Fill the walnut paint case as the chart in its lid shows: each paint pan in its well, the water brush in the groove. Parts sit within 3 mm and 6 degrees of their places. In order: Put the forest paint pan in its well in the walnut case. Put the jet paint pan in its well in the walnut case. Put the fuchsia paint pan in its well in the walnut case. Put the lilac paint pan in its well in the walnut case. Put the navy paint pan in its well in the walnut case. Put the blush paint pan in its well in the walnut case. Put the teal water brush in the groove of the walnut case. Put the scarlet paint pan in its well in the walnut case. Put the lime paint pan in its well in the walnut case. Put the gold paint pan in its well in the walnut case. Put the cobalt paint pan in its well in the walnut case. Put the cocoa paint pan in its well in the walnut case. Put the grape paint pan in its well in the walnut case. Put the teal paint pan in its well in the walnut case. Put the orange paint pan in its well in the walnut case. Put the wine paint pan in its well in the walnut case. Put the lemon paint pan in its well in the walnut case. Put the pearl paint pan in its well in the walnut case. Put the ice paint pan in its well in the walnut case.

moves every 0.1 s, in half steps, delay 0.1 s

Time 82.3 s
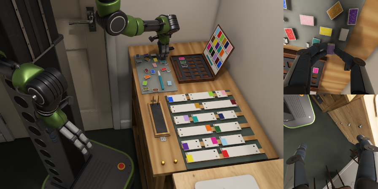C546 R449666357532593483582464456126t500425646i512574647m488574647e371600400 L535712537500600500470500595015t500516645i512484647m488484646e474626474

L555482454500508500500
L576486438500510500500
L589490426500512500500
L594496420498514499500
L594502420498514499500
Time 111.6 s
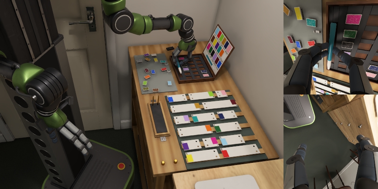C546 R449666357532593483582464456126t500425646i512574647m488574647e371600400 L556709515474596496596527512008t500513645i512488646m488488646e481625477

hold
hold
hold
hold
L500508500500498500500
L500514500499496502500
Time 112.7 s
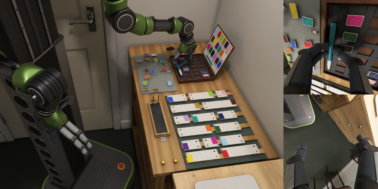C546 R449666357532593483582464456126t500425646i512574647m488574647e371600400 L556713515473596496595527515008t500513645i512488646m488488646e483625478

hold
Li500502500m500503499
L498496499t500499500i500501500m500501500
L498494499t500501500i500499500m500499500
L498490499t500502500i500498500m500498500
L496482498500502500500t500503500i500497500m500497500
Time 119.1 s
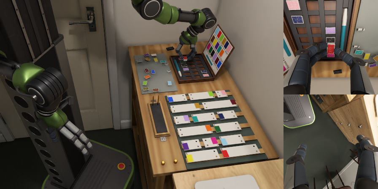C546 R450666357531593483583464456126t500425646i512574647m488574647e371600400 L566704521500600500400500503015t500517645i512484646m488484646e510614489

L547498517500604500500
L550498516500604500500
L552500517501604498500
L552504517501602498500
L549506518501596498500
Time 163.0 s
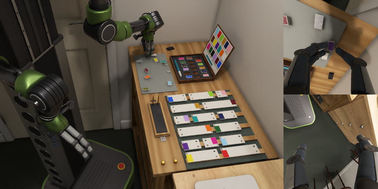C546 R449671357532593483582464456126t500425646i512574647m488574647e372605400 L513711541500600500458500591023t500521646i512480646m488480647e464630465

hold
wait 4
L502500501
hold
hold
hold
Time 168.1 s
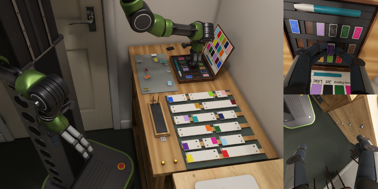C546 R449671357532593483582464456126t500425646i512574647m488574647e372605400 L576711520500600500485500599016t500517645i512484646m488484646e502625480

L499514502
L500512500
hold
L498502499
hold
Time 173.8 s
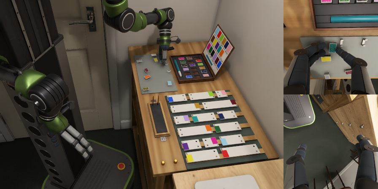C546 R449671357532593483582464456126t500425646i512574647m488574647e372605400 L536715528500600500504500400024t500521645i512480646m488479647e482629485

hold
hold
Lt500496500i500503500m500504500
Lt500495500i500504500m500505500
Lt500495500i500504500
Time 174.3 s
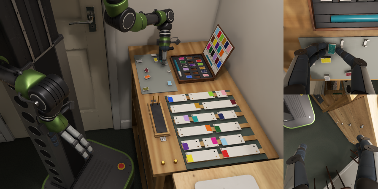C546 R449671357532593483582464456126t500425646i512574647m488574647e372605400 L535716528500600500504500400022t500520646i512481646m488480647e482629485

Lt500499499i500500501m500502499
Lt500496498i500502499m500505498
Lt500495498i500504499m500505498
L499496497m500504499
L501480498
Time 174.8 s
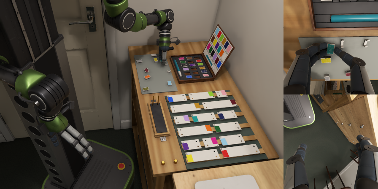C546 R449671357532593483582464456126t500425646i512574647m488574647e372605400 L535716528500600500504500400016t500516645i512483646m488483646e482629485

L501464498500502500500
L504462497500508500500
L510472494500518500500
L521482490500538500500
L530486488503558499500
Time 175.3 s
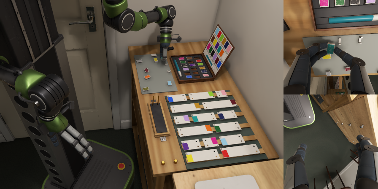C546 R449671357532593483582464456126t500425646i512574647m488574647e372605400 L537710528500600500497500400015t500516645i512484646m488483646e481629484

L537488485510576494500
L542490483514588489500
L544492480517596488500
L544494480516600490500
L544494480513604496500
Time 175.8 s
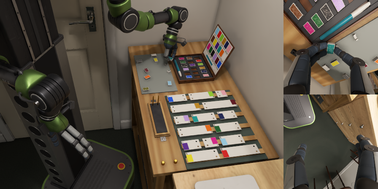C546 R449671357532593483582464456126t500425646i512574647m488574647e372605400 L545708525508599506442510419015t500516645i512484646m488483646e486628484

L546494480508606502500
L546496480501606512500
L547498483497604519500
L547498483496602521500
L547498481497600519500
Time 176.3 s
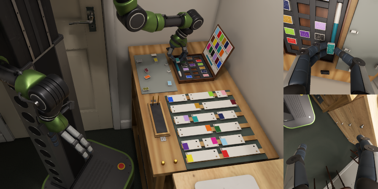C546 R449671357532593483582464456126t500425646i512574647m488574647e372605400 L555708521507600503401507485015t500516645i512484646m488483646e494626484

L546498480498598513500
L546498480499600506500
L546500480499600502500
L544502480500602500500
L544504480500602500500
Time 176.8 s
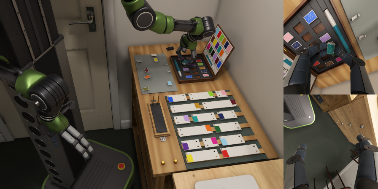C546 R449671357531593483583464456126t500425646i512574647m488574647e372605400 L566708517500600499417500556015t500516645i512484646m488483646e503624482

L546504480500600500500
L546506480501592498500
L542506483501582498500
L534508486501562498500
L523508489501540498500
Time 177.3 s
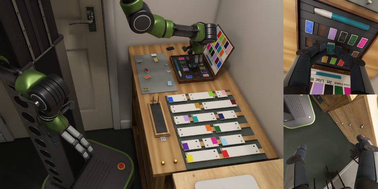C546 R449671356531593483583464456126t500425646i512574647m488574647e372605400 L575710513499600499472500596015t500516645i512484646m488483646e502625478

L513506493501522498500
hold
hold
L498500499
Li500504498
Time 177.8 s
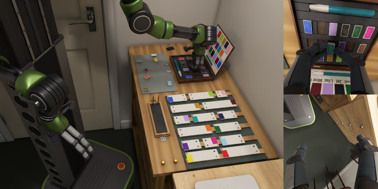C546 R449671357531593483582464456126t500425646i512574647m488574647e372605400 L578711512500600500485500599015t500516645i512484646m488483646e502625478

hold
hold
L497504501500496500500
L496510503500494500500
L498514504
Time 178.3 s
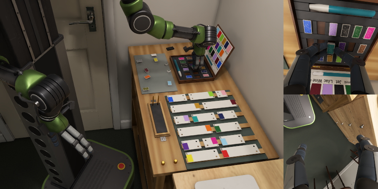C546 R449671356532593483582464456126t500425646i512574647m488574647e372605400 L578711512500600500484500599015t500516645i512484646m488483646e502625478

L499512502
L500508500
hold
hold
hold
Lt500498499i500503499m500503499
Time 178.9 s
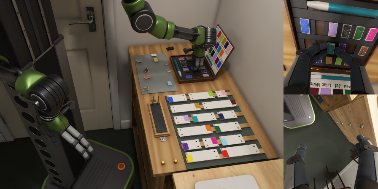C546 R449671357531593483582464456126t500425646i512574647m488574647e372605400 L578714513500600500483500598015t500516645i512484646m488483646e504624478

L498496499t500499500i500501500m500501500
L498492499t500501500i500499500m500499500
L496488498t500502500i500498500m500498500
L495482497i500498500m500498500
L487476495500498500500
L461472489500492500500t500502500m500499500
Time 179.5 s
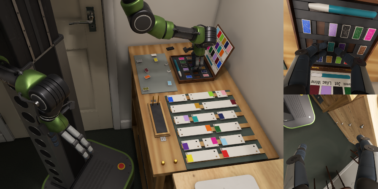C546 R449671357531593483583464456126t500425646i512574647m488574647e372605400 L578712512500600500483500598019t500518645i512482646m488481646e502624478

L431472481500488500500i500499500m500499500
L401476470500480500500i500499500
L381480465500476500500t500501500i500499500
L371486462500474500500
L367492462500474500500
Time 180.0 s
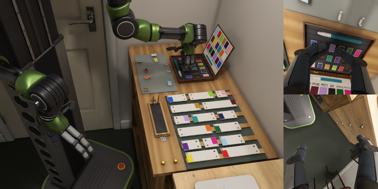C546 R449671356531593483583464456126t500425646i512574647m488574647e372605400 L560707507500600500471500596023t500520645i512481646m488480646e486629474

L368498460499472502500i500499500
L370502461499472502500
L370506461499474502500
L371510462500474500500
L381516465500476500500
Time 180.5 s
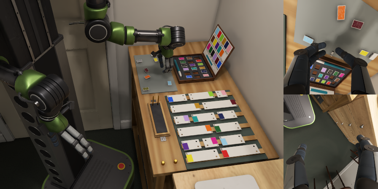C546 R449671356532593483582464456126t500425646i512574647m488574647e372605400 L532707499500600500452500588023t500521645i512480646m488480646e461630469

L396520470500480500500
L423520479499488502500
L451518486499492502500
L477512493
hold
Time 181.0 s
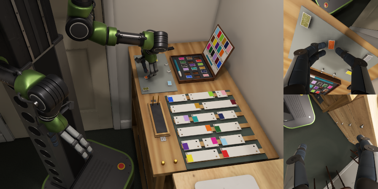C546 R449671356532593483582464456126t500425646i512574647m488574647e372605400 L514710494500600500442500582023t500521645i512480646m488480646e444627467

hold
hold
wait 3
L503502499
hold
hold
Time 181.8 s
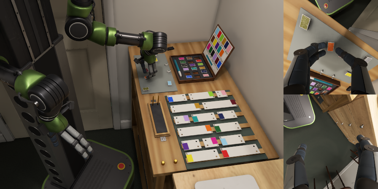C546 R449671356532593483582464456126t500425646i512574647m488574647e372605400 L513711494500600500442500581023t500521645i512480646m488480646e443627467

L500500500
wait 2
L500510500
L500520500
L500526500
L500524500
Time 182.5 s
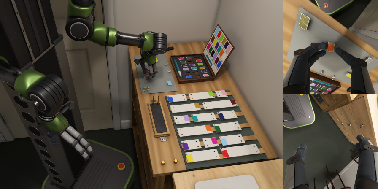C546 R449671356532593483582464456126t500425646i512574647m488574647e372605400 L513712494500600500442500581023t500521645i512480646m488480646e444627467

L500516500
hold
hold
hold
Lt500497500i500503500m500504500
Li500504500m500505500
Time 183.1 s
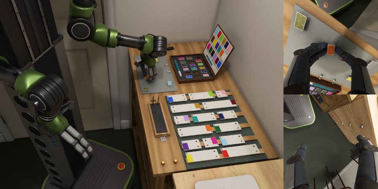C546 R449671356532593483582464456126t500425646i512574647m488574647e372605400 L513716494500600500442500581023t500521645i512480646m488480646e445627467

Lt500497500
Lt500499500i500501500m500501500
Lt500498499i500501499m500502499
Lt500496499i500503499m500504499
L500496500
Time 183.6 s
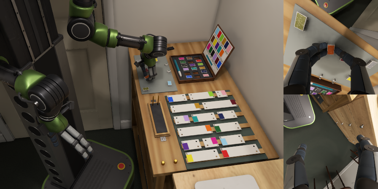C546 R449671356532593483582464456126t500425646i512574647m488574647e372605400 L513716494500600500442500581017t500518645i512483646m488484646e445627467

L500480500
L502464501t500496499
L508462502500502500500
L521472504500504500500m500504499
L546482507500510500500i500503500
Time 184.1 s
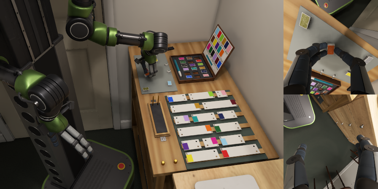C546 R449671356532593483582464456126t500425646i512574647m488574647e372605400 L514711494500600500442500582016t500517645i512483646m488484647e444627467

L573484510500514500500
L600488515500520500500
L616490518500524500500
L624492520500528500500
L626494521500528500500
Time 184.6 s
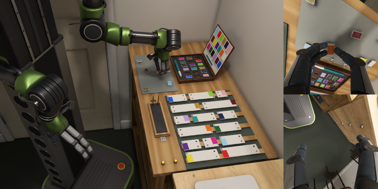C546 R449671356532593483582464456126t500425646i512574647m488574647e372605400 L532708497500600500453500589015t500517645i512484647m488485647e456630469

L626498521500528500500
L626500521501528498500
L627502519501528498500t500496499i500504499
L624504520501526498500
L616508518501524498500
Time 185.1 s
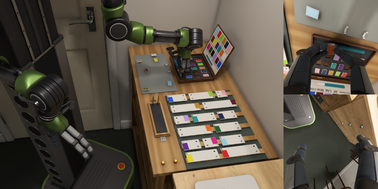C546 R449671356532593483582464456126t500425646i512574647m488574647e372605400 L560708501500600500473500596015t500517645i512484647m488485647e480630472

L599510516500520500500
L572510512500514500500
L547508508
L523506503501504498500
hold
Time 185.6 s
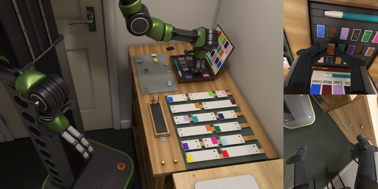C546 R450671357531593483583464456126t500425646i512574647m488574647e372605400 L578711504499600500485500599015t500517645i512484647m488485647e500625475

hold
L498498499
hold
hold
L500504500
L499510502500502500500
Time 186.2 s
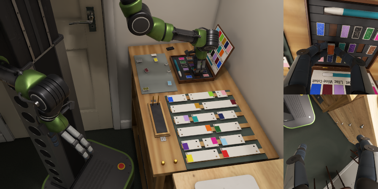C546 R449671356531593483582464456126t500425646i512574647m488574647e372605400 L579711504500600500485500599015t500517645i512484647m488485647e501625475

L499514502
L497512501500502500500
L498508499
hold
hold
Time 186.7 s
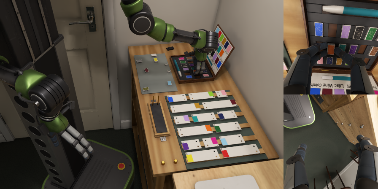C546 R449671356531593483582464456126t500425646i512574647m488574647e372605400 L579714505500600500486500599015t500517645i512484647m488485647e502625476

hold
hold
hold
L498498499
L496496498
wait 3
Lt500497499i500503499m500503499
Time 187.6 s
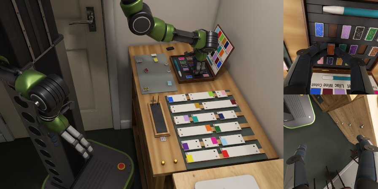C546 R449671356532593483582464456126t500425646i512574647m488574647e372605400 L578714504500600500486500599015t500517645i512484647m488485647e502625476

Lt500499500i500501500m500501500
Lt500501500i500499500m500499500
Lt500502500i500498500m500498500
Lt500503500i500497500m500497500
hold
hold
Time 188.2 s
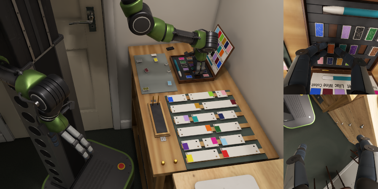C546 R449671356531593483583464456126t500425646i512574647m488574647e372605400 L578714504500600500486500599019t500519645i512482647m488483647e502625476

hold
L499496502
L499494502t500501500
L497490501
L494482499
L487476498500494500500i500499500m500499500
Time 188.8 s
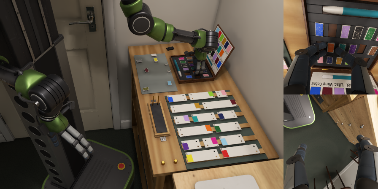C546 R449671356531593483583464456126t500425646i512574647m488574647e372605400 L578713505500600500486500599023t500521645i512481647m488481647e502625476

L467472499500478500500
L445472502500460500500
L424478504500444500500
L412482505500434500500
L406488504500428500500
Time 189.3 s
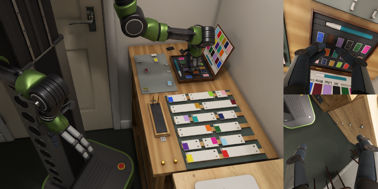C546 R449671356531593483583464456126t500425646i512574647m488574647e372605400 L569707505500600500463500593024t500521645i512480647m488480647e495627475

L406492504500426500500
L406494504499424502500
L406496504499424502500
L406498504500426500500
L406500504501426498500
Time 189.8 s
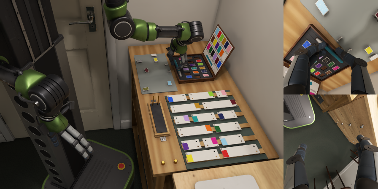C546 R449671356532593483582464456126t500425646i512574647m488574647e372605400 L549706506501600500419501559024t500521645i512480647m488480647e483630474

L404502503501428494500
L404504503501430489500
L403508502502430487500
L402510504502428487500
L407514502502432492500
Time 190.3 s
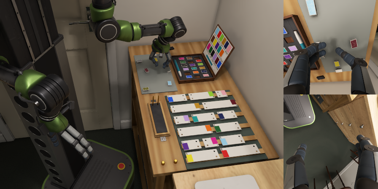C546 R449671357532593483582464456126t500425646i512574647m488574647e372605400 L528707507507600502401507509024t500521645i512480647m488480647e468631470

L414518502499438497500
L435518501497456501500
L456518503496472503500
L479512503498488504500
hold
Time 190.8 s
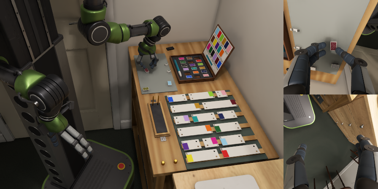C546 R449671356532593483582464456126t500425646i512574647m488574647e372605400 L513711508508600504404508473024t500521645i512480647m488480647e458630463

hold
hold
hold
L497504496499494502500
L496510496497488501500
L497516496496488503500
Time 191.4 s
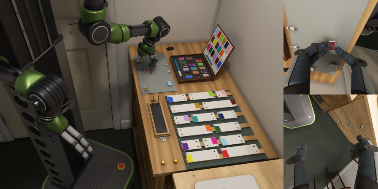C546 R449671356532593483582464456126t500425646i512574647m488574647e372605400 L513711508506600504404507471024t500521645i512480647m488480647e459630463

L498520499496492504500
L500520500496496507500
L500518500
L500510500498500504500
hold
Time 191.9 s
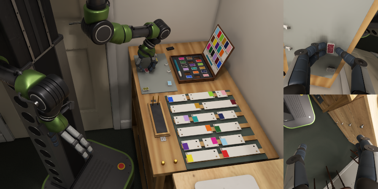C546 R449671357532593483582464456126t500425646i512574647m488574647e372605400 L512715507503600502406503466024t500521645i512480647m488480647e461630465

hold
hold
Lt500496501i500506500m500505500
hold
Lt500495500
Lt500496499i500503499m500504499
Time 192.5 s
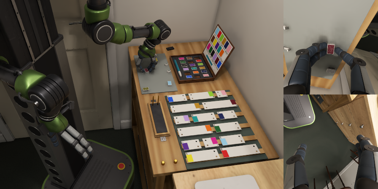C546 R449671356532593483582464456126t500425646i512574647m488574647e372605400 L512716508502600501406502466020t500519646i512482647m488482647e462630466

Lt500494497i500504498m500505498
Lt500495498m500504498
L501490498502500496500t500495498i500505498m500505498
L499472497506502492500
L502462496508506488500t500494499
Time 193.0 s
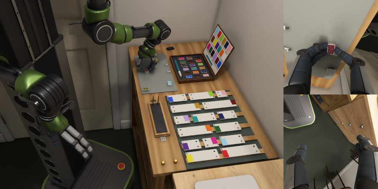C546 R449671357532593483582464456126t500425646i512574647m488574647e372605400 L512715508502600501406503466015t500517645i512485646m488485647e462630465

L508466497507510490500m500505499
L523476498504520496500t500494498i500505499
L539484497503536499500
L556488495503550504500
L568490494502562505500t500495498
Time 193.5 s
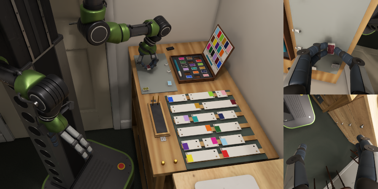C546 R449671356532593483582464456126t500425646i512574647m488574647e372605400 L515709507508600505404509474015t500517646i512485647m488484647e458630464

L575492493503568508500
L575494493503572508500
L573496492501574507500
L573496492501574507500
L575496493500574504500m500506498
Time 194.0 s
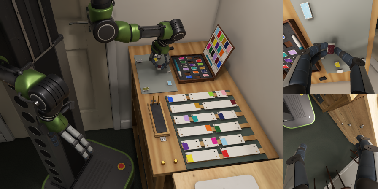C546 R449671357532593483582464456126t500425646i512574647m488574647e372605400 L531708506505600503404504527015t500517645i512485647m488485647e467631470

L575498493500574504500
L575500493500574504500
L575502493501572503500t500494498
L578502492501572503500
L576504491501574503500
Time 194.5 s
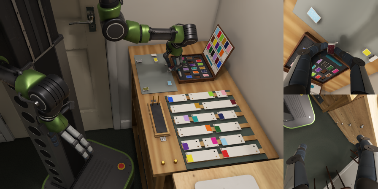C546 R449671356532593483582464456126t500425646i512574647m488574647e372605400 L547708504502600501432501573015t500517645i512485647m488485647e477630473

L575506493499570502500
L571508493499564502500
L561510495499552502500
L547510495500536500500
L529510497500522500500
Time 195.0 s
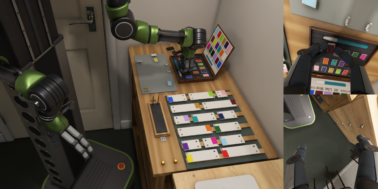C546 R449671356532593483582464456126t500425646i512574647m488574647e372605400 L563710503500600500475500597015t500517645i512485647m488485647e486629473

hold
L503502499
L500498500
hold
hold
L500504500500498500500
